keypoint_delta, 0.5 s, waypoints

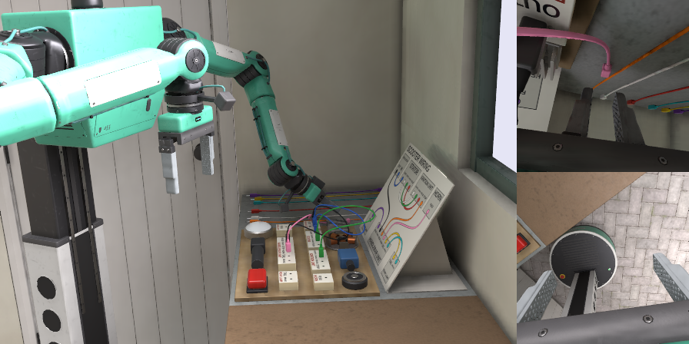R -136 296 1027, 0 100 0, -43 0 -90, 110. L 204 626 1756, 75 64 17, -22 0 98, 24. Base. Camera 671, -1 27 96, 100 5 0

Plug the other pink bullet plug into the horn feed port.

R500500500 L518521503499499505501500505 B500500500
